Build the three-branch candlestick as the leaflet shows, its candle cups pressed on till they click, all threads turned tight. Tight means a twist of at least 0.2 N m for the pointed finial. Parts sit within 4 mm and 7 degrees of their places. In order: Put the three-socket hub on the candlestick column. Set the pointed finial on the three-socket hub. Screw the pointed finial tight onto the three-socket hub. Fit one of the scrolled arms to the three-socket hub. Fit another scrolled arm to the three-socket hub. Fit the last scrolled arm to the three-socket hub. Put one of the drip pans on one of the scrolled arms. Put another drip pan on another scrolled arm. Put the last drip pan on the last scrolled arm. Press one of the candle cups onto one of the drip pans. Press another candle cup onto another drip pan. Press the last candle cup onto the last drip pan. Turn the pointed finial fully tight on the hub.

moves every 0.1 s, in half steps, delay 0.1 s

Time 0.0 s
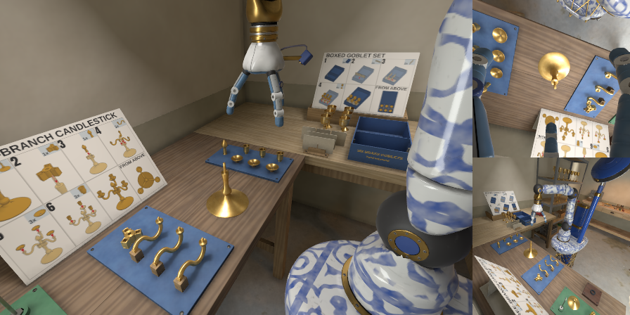C530 R513546382500600499434499424142t500418647i571541647m429541647e561485317

hold
R500496500
R500486500e500486500
R500470500e500468500
R500458500e500456500
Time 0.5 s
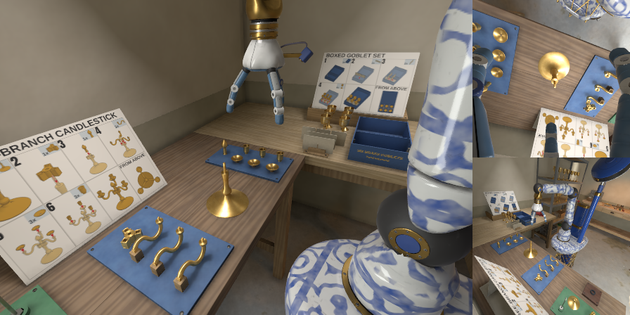C530 R513543382500600499434499424142t500418647i571541647m429541647e561484317

R500448500e500456500
R500446500e500458500
R500452500e500458500
R500458500e500458500
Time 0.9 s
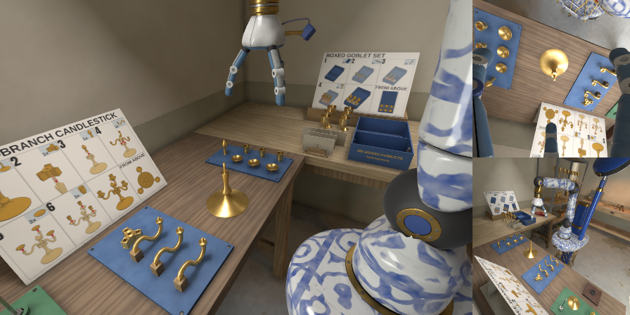C530 R513533382500600499434499425142t500418647i571541647m429541647e561475317

R500458500e500458500
R500458500e500458500
R500460500e500458500
R500460500e500458500
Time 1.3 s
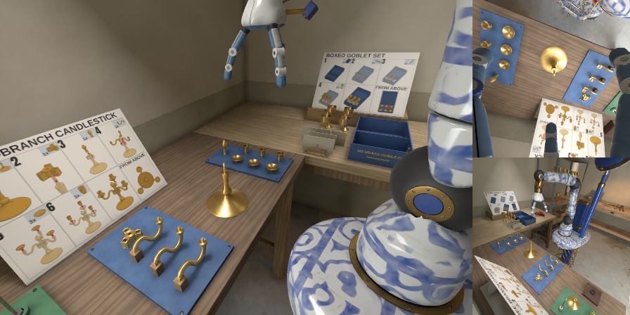C530 R513524382500600499434499425142t500418647i571541647m429541647e561466317

R500460500e500458500
R500458500e500458500
R500464500e500458500
R500474500e500462500
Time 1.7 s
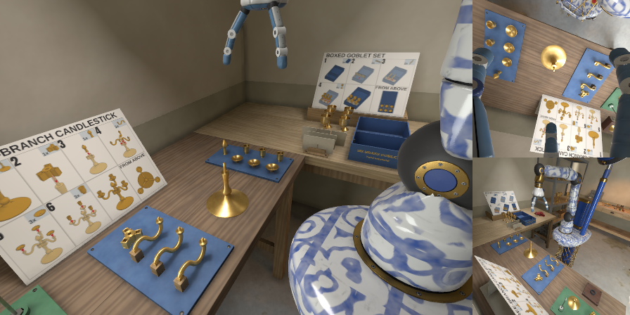C530 R513515382500600499434499425142t500418647i571541647m429541647e561457317

hold
hold
hold
hold
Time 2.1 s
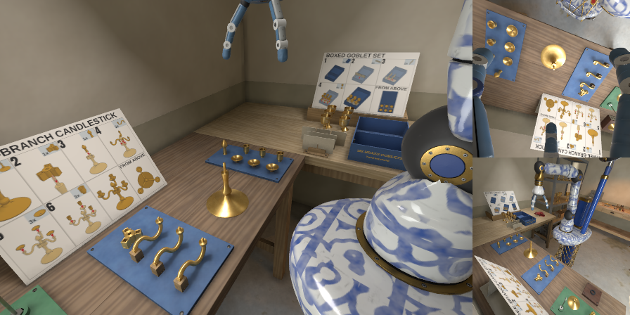C530 R513513382500600499434499425142t500418647i571541647m429541647e561452317

hold
B501499500
B504490500
B509476500
B515462500
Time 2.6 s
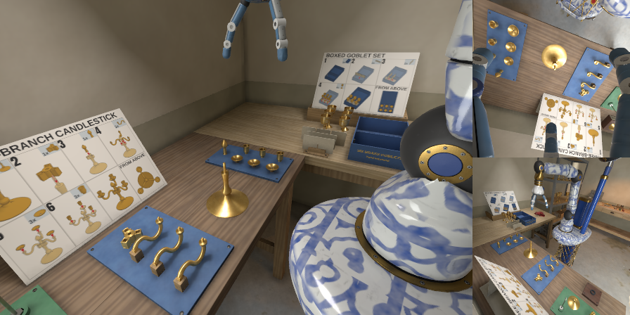C530 R513513384500600500434500424142t500418647i571541647m429541647e562452318

B518455500
B517456501
B514464501
B509477500
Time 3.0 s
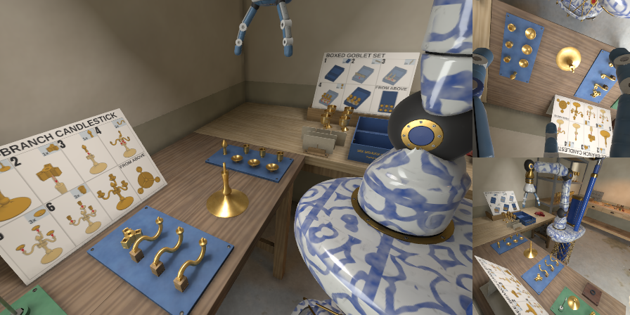C530 R521513405500600499435499424142t500418647i571541647m429541647e569452339

hold
hold
hold
hold
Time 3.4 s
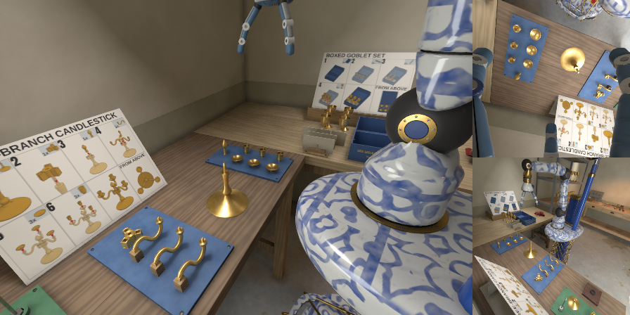C530 R521513407500600499435499424142t500418647i571541647m429541647e570452342

R476522488500504500500t500502500i498499500m502499500
R448544469500508500500t500508500i493496500m507496500
R431558459500510500500t500512500i490494500m510494500
R426564459500512500500t500511500i491495500m509495500
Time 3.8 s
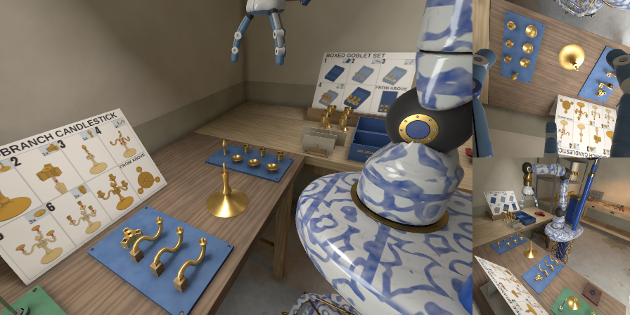C530 R515519403500600499432500427137t500423647i566538647m434538647e569453342

R423566456502512501500t500508500i491495500m509495500
R422566455500512503500t500506500i491495500m509495500
R423566453500512503500t500505500i491495500m509495500
R423568453499512502500t500505500i491495500m509495500
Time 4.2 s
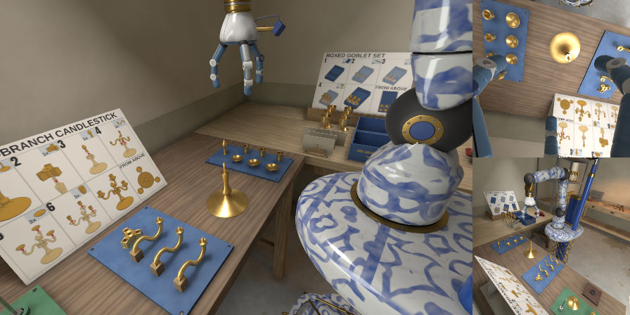C530 R499533393500600499425500434112t500434647i555532647m445532647e563453345

R422568455499512502500t500507500i491495500m509495500
R420566457500512503500t500507500i491495500m509495500
R422566455500512503500t500508500i497498500m503498500
R422568455500512503500t500508500i497498500m503498500
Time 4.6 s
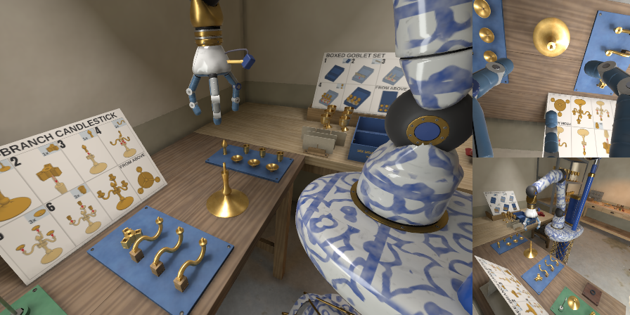C530 R482548384500600499420500440091t500442647i544526647m455526647e552456350

R422568455502512501500t500501500i499499500m501499500
R422566455502514501500t500504499i488493498m512493498
R422568455500514503500t500499500i499499500m501499500
R422568455500512503500t500504500
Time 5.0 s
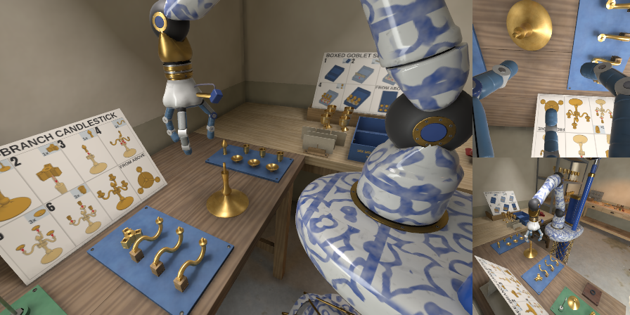C530 R466562374501600500414501449078t500448647i539522646m461522646e538462353

R422566455500512503500t500503500
R422566455500512503500
R420568457500512503500
R420568457500512503500
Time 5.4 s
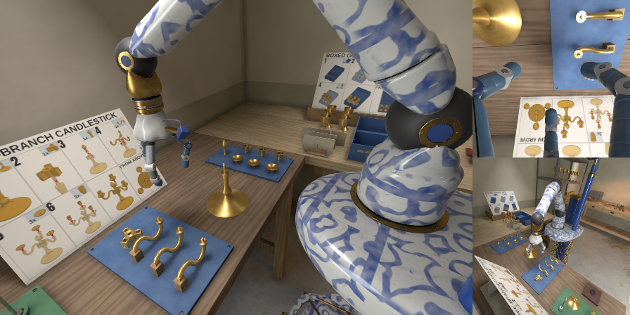C530 R450577364501600500410501456081t500451647i542524647m458524647e522473353

R422568455500512503500
R423566456500512503500
R428562460500512503500
R436554465500510503500
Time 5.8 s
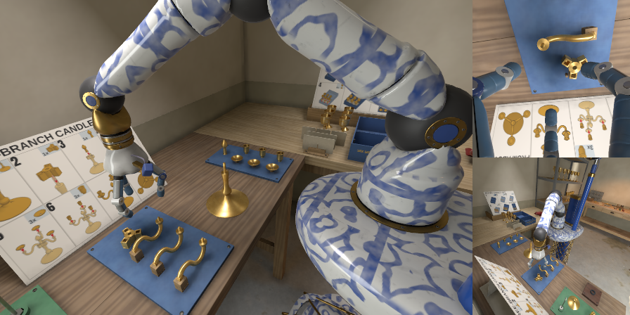C530 R434591354501600500406501465081t500451647i542524647m458524647e507488349

R452540474500506503500
R468526483500504503500
R485512494
hold
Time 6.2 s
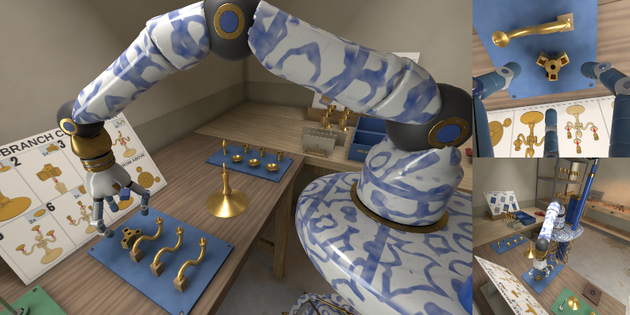C530 R425599349501600500405501469081t500451647i542524647m458524647e499500346

R500500500
hold
Rt500503500i498499500m502499500
R501510498t500505500i496498500m504498500
